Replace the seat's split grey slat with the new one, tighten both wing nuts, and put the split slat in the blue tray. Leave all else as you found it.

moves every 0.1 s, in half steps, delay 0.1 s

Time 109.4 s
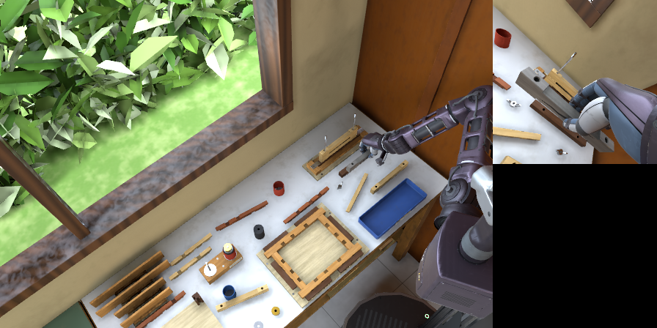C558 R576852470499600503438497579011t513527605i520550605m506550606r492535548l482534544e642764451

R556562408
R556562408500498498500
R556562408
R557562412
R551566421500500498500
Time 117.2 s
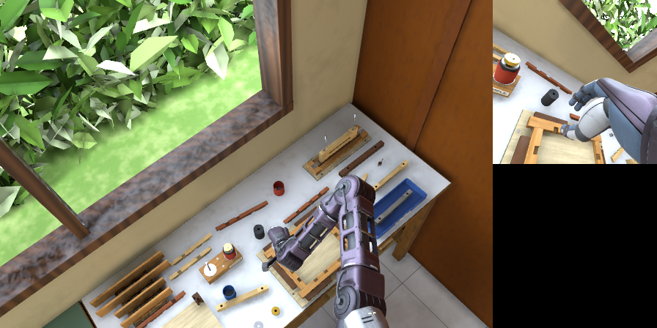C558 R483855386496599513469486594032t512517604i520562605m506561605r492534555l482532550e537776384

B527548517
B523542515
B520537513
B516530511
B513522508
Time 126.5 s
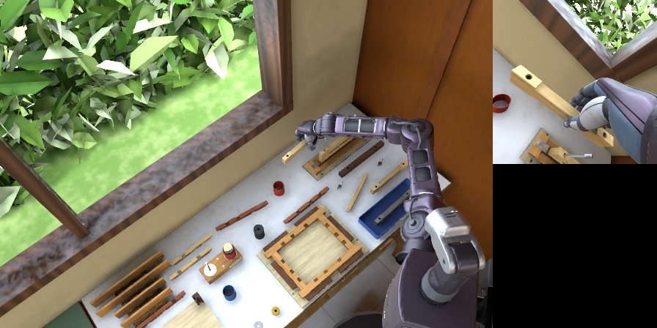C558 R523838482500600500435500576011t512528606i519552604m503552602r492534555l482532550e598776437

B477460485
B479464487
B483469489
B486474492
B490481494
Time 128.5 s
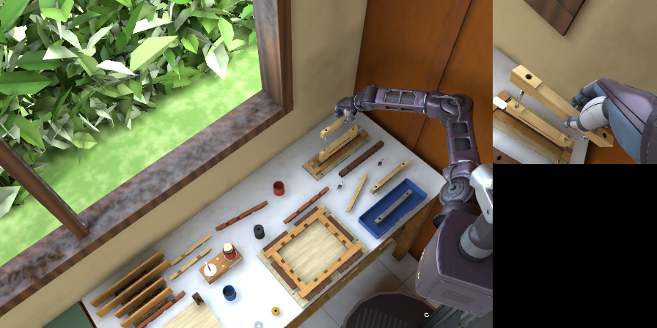C558 R556841504500600493440506580011t512528606i519552604m503552602r492534555l482532550e627778456

R500518498
R500524498
R500538496
R500552496
R500560496
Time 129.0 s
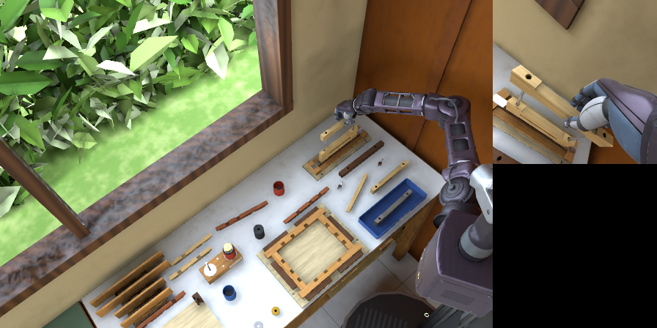C558 R557846504500600493440506580011t512528606i519552604m503552602r492534555l482532550e626780456

R500562498
R500560498
R500560498
R500552498
R500542496
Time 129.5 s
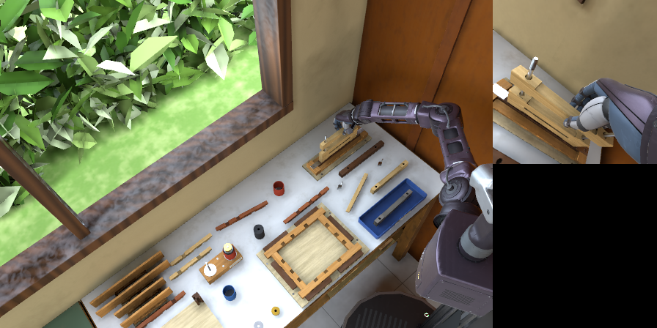C558 R557861504500600493440506580011t511528606i519552604m503552602r492534555l482532550e622787455

R500522498
hold
hold
R500498496
hold
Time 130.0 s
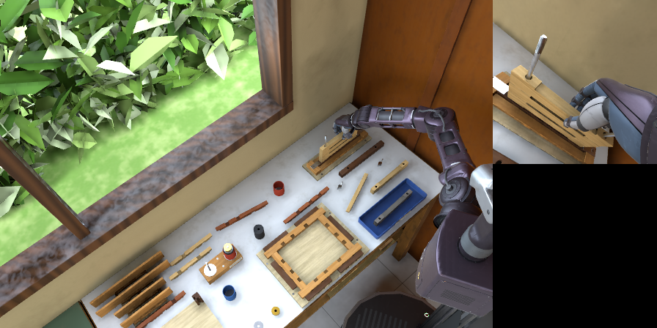C558 R556866504500600493440506580011t511528606i519552604m503552602r492534555l482532550e620790455

Rt499504499i500498499m500497499
R500500498t501500500i500499500m500499500
Rt500498500i500502500m500502500
Rt500497499i500505500m500505500
R500500496t500486498i500513501m500512501
Rt500488498i501511501m501512502
Rt501493499i501505501m502506502
Ri501498501m502498502
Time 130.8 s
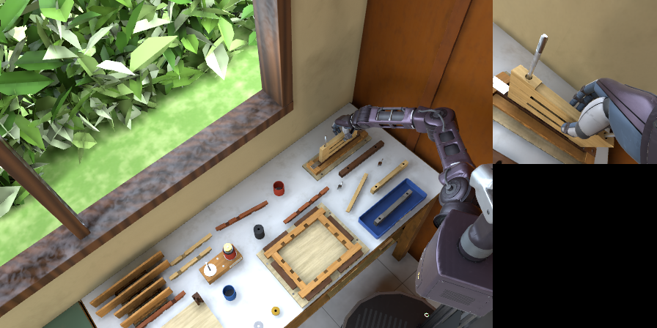C558 R556867504500600493440506580036t512515605i519564604m503564604r492534555l482532550e620791455

Rt501502500m501497501
Rm501498500
R502496496
hold
hold
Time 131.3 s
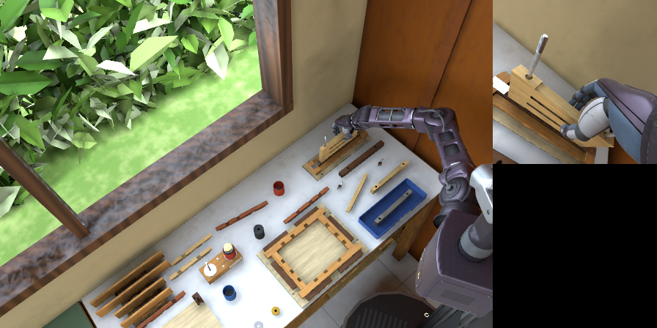C558 R556867504500600493440506580032t513517604i520561605m505562605r492534555l482532550e620790455

hold
R500470498
R500440498
R500418498
R500416496
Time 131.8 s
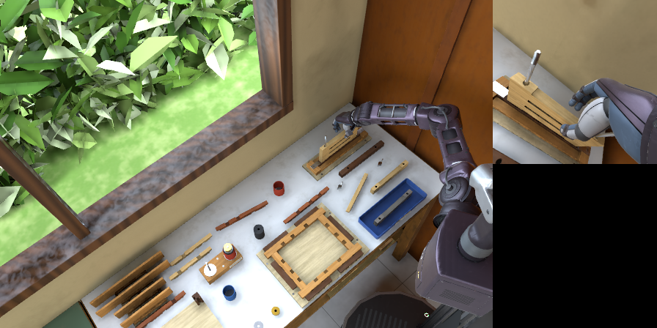C558 R557858504500600493440506580032t513517604i520561605m505562605r492534555l482532550e623785456

R500418496
R502420494
R513428485502498500500
R530440474504498502500
R557470452506500504500
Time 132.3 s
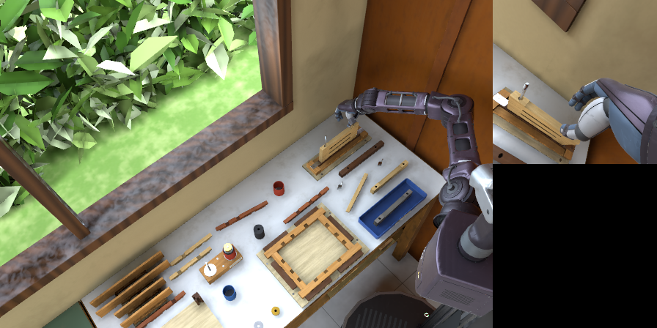C558 R559840502500600494439505579032t513517604i520561605m505562605r492534555l482532550e631775456

R578500435508500503500
R586534427508500503500
R582558429508500503500
R574576435506500506500
R570582439506500506500
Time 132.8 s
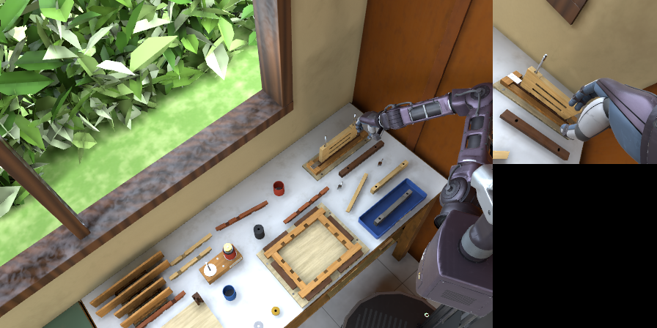C558 R578848487497600502440497580032t513517604i520561605m505562605r492534555l482532550e642762452

R568584442506500504500
R568586442508500503500
R566586440508498503500
R564586442508498505500
R555586450508498503500
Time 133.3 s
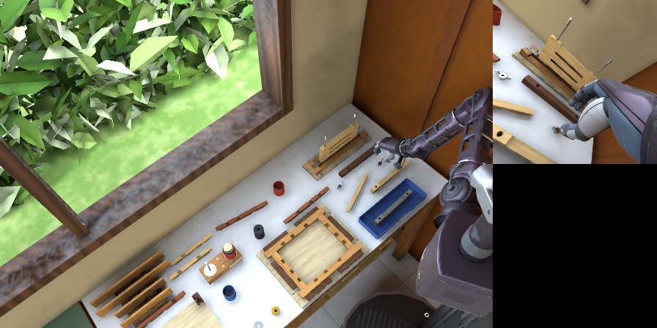C558 R592866475494600507439490579032t513517604i520561605m505562605r492534555l482532550e644766451

R544584459506500504500
R524556474504500502500
hold
hold
hold
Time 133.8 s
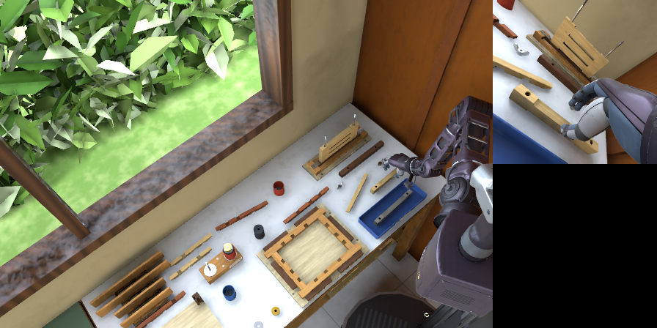C558 R600880469491599511439486578032t513517604i520561605m505562605r492534555l482532550e638777453

hold
hold
R498500500
R496500502
hold
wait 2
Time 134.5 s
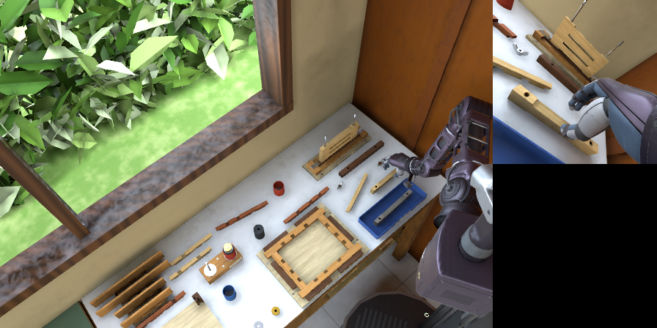C558 R600880469492599511439486578032t513517604i520561605m505562605r492534555l482532550e638777453

R500522498
R500542498500498500500
R500552498
R500544498
R498526498
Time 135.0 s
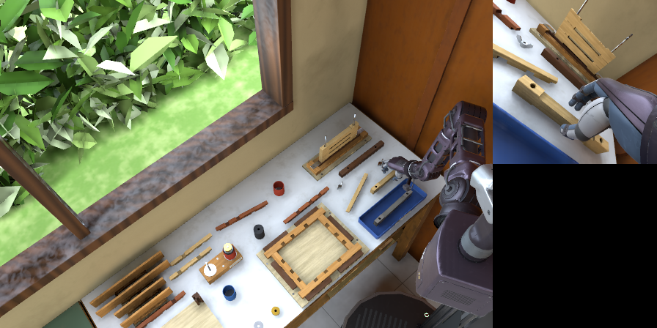C558 R600888469491599511439486578032t513517604i520561605m505562605r492534555l482532550e634784453

hold
hold
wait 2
Rt500506500i498497500m498497501
Rt500507500i499497500
Rt500507500i499494499m498494498
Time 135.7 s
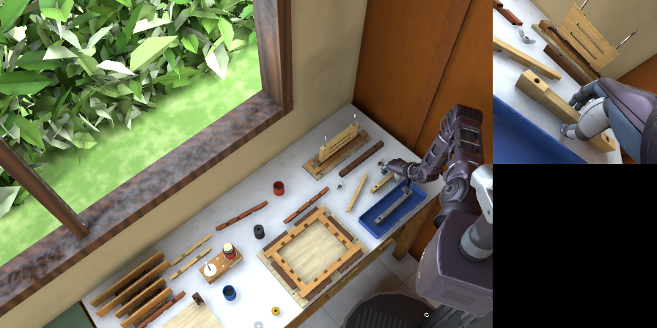C558 R600890469491599511439486578028t513520605i519560605m504560605r492534555l482532550e634785453

Rt500507500i500493499m499494498
Rt501507500i500494499m500494498
Rt501508499i500494498m500495498
Rt501509499i499494498m500495498
R500500498t500510498i499494498m501494497
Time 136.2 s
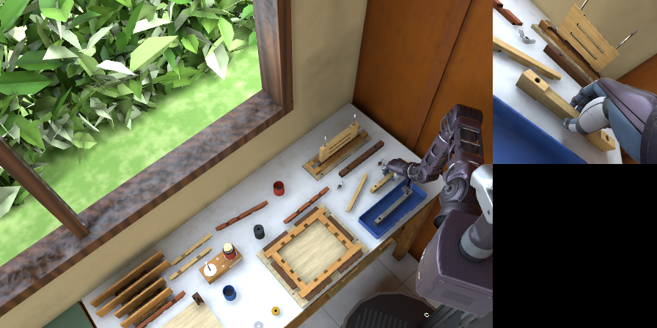C558 R600890469491599511439486578013t513527605i519553604m503553603r492534555l482532550e634785453

Rt500512497m501494497
Rt499513497
hold
hold
hold
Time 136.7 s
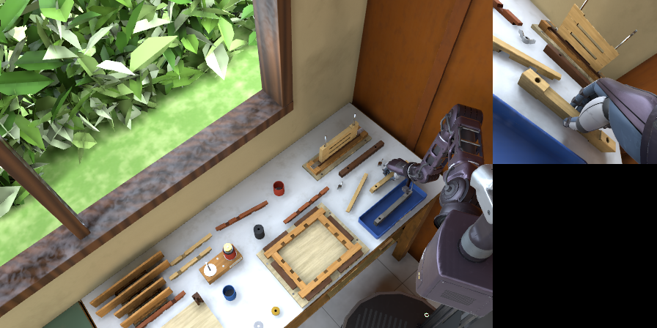C558 R600889469491599511439486578011t513528606i518552604m504552602r492534555l482532550e634785453

R498466500
R494430502
R479404513
R463402522498500498500
R446406537496502496500
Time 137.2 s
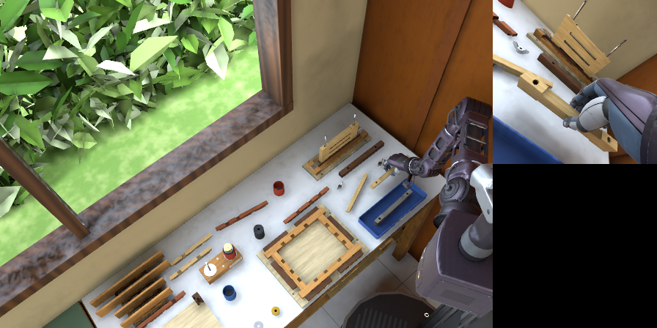C558 R598877471492599511439486578011t513528606i518552604m504552602r492534555l482532550e640773453

R437412544496502496500e529456490
R431416548496500496500
R429416549496500498500
R429416549494500496500
R429418549
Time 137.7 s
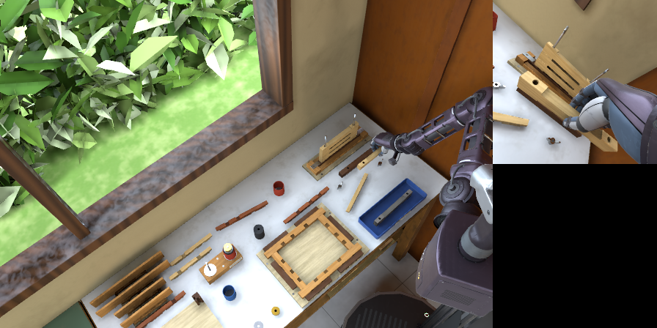C558 R585858481495600508439491579011t512528606i518552604m504552602r492534555l482532550e644765451

R429420551496502496500
R427426551496502496500
R425444551494500496500
R421462553496500496500
R421482555496500496500
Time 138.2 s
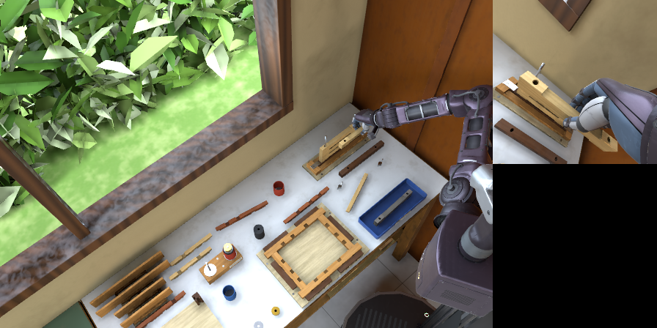C558 R568841493497600503440496580011t512528606i518552604m504552602r492534555l482532550e640766453

R425494551
R448498533498500498500
hold
R498498500
hold
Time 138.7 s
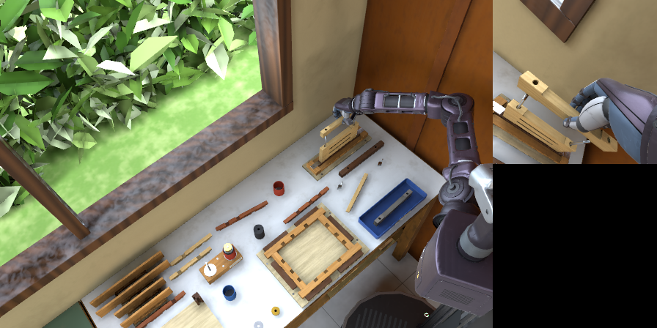C558 R554839503500600500440500580011t512528606i518552604m504552602r492534555l482532550e628777456

hold
hold
hold
R502500496
hold
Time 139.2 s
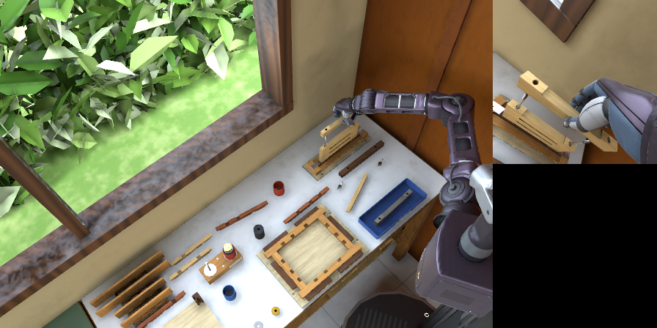C558 R554839503500600501440499580011t512528606i518552604m504552602r492534555l482532550e628777456

hold
hold
hold
R498502498492498501500
R496506498484496499500
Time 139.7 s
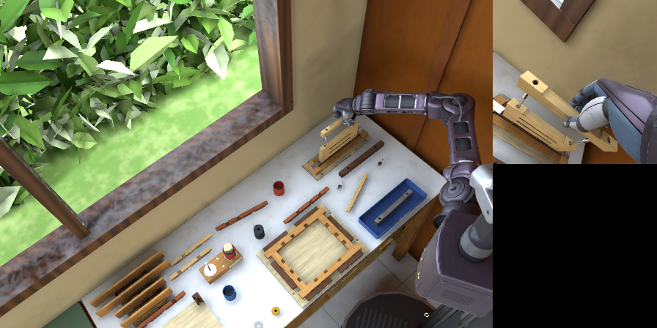C558 R555839503500600500440499580011t512528606i518552604m504552602r492534555l482532550e628777456

R496506498484496501500
R498506498
R500510498
R500514496
R500516496
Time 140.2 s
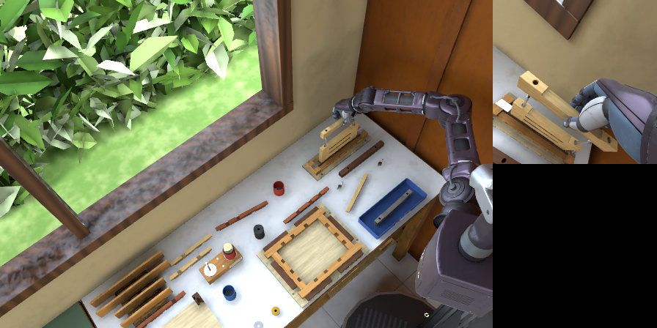C558 R554842503499600492438506578011t512528606i518552604m504552602r492534555l482532550e626778456

R500518498
R500532498
R500548498e484514501
R500558496
R500556498
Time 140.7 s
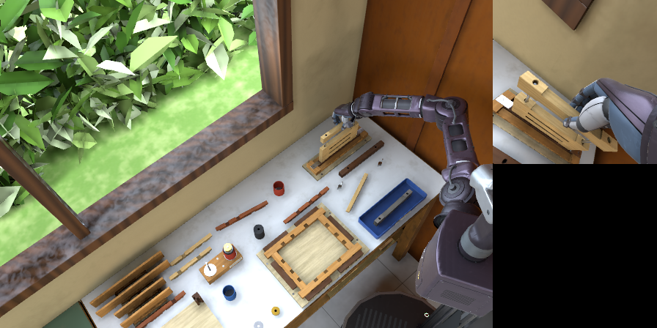C558 R554850503499600492438506578011t512528606i518552604m504552602r492534555l482532550e624781456

R500550496
R500536498
R500520496
hold
hold
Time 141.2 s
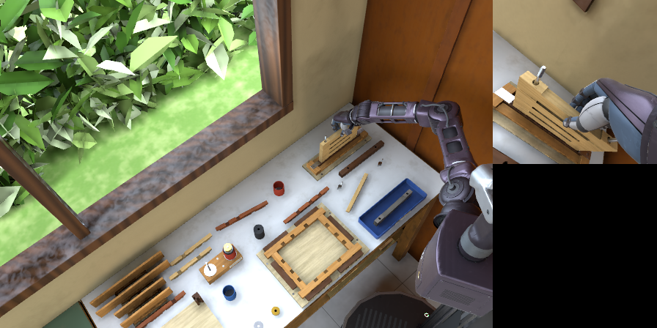C558 R554858503499600492438506578011t512528606i518552604m504552602r492534555l482532550e622785456

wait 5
Rt500506498i500497499m500497499
R500500498t501500500i500499500m500499500
Rt500498500i500502500m500502500
Rt500497499i500505500m500504500
Rt500486499i500512501m500512502
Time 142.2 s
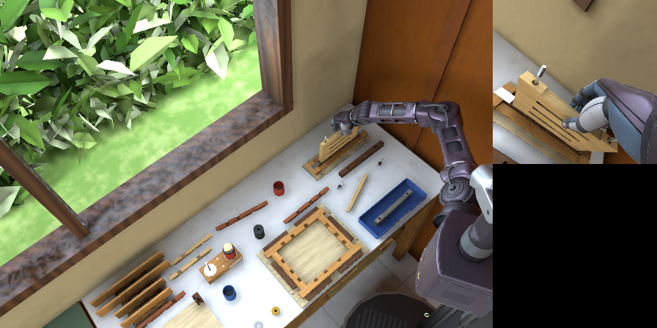C558 R554859503499600492438505578014t513526606i518552604m504552602r492534555l482532550e621785456

Rt500489498i501510501m501512502
Rt500493499i501504501m501506502
R500494496t500498499i501501500m501502501
R500472496m501499501
R500444498
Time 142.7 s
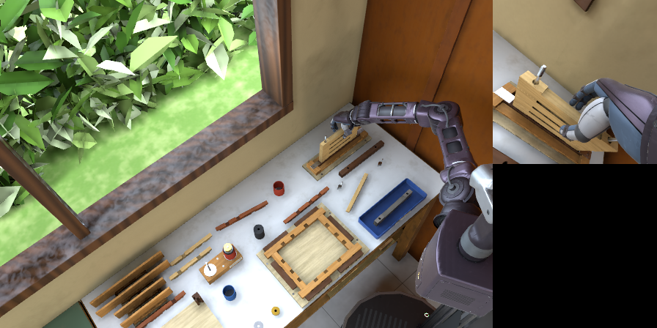C558 R554858503499600492438506578035t513515604i519562605m505564605r492534555l482532550e622784456

R500426498
R502422496
R513426491502500500500m500501500
R529436484504500500500
R558462470506500502500
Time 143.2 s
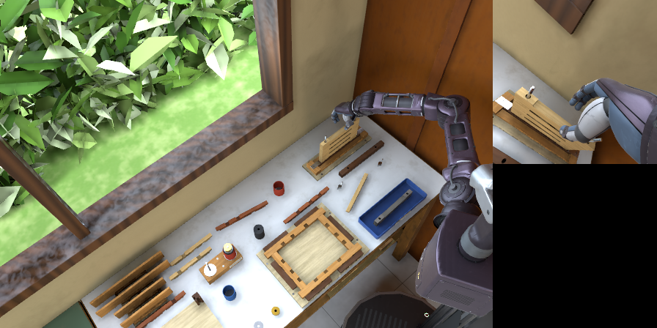C558 R556842502499600493438505579036t513515604i519563605m505563605r492534555l482532550e629776456

R584494459508500503500
R590536458510502505500
R574570463512502505500
R546598473510500505500
R525612482510500505500
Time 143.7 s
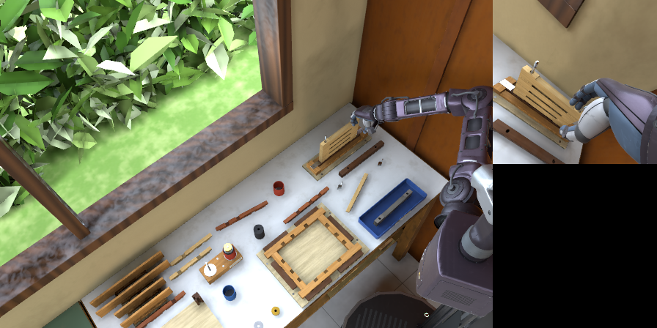C558 R572845495496600501439497579036t513515604i519563605m505564605r492534555l482532550e640766453

R513618489510500505500
R511618491510500505500
R509612491510500503500
R507602492508500503500
R504570494
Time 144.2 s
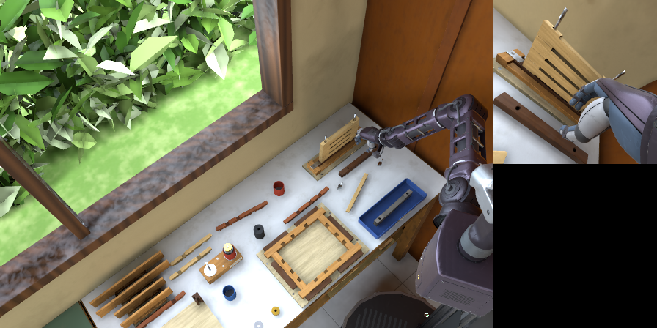C558 R577874493492599510439488578036t513515604i519563605m505564605r492534555l482532550e632783454

R502530496
hold
hold
hold
hold
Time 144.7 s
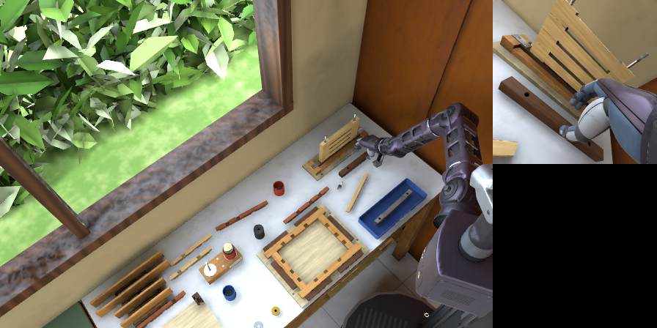C558 R577881492491599511439486578036t513515604i519563605m505564605r492534555l482532550e630786454

hold
R498498500
hold
hold
R498500498
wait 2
R498520498500502500500
R498542498500504500500
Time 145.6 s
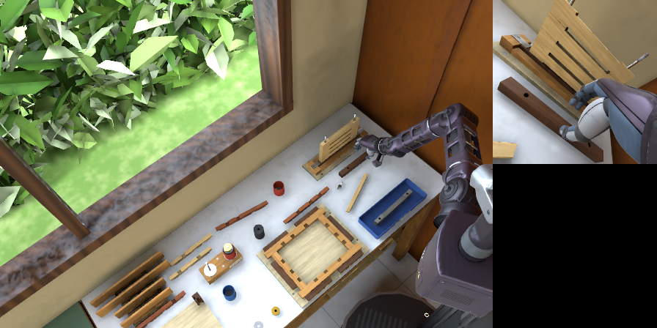C558 R577881492491599511439486578036t513515604i519563605m505564605r492534555l482532550e630786454

R500552498
R500544500e478536493
R500526498
hold
hold
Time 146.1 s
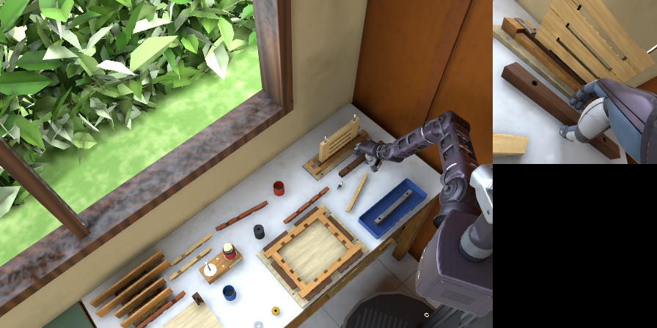C558 R577891492491599511441486579036t513515604i519563605m505564605r492534555l482532550e626794453

hold
hold
Rt500505500i498497500m498496500
Rt499505501i500497501m498497501
Rt500506501i500495500m498494498
Rt500507500i500494499m499494498
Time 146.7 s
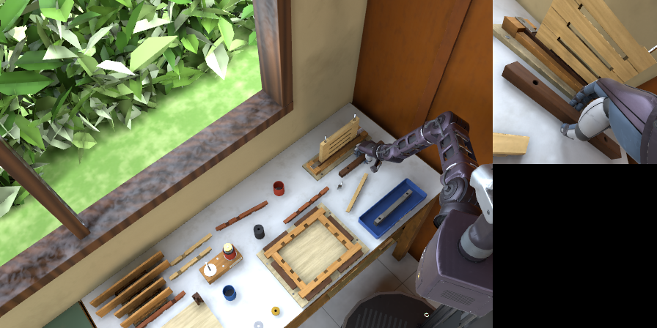C558 R577891492491599511441486579028t512519605i519560605m503560605r492534555l482532550e626794453

Rt501508500i500493499m500494498
Rt501508500i500494499m500495499
Rt501508500i500495499m500495499
Rt501511498i499494498m500495498
Rt500513497i499494498m501495498
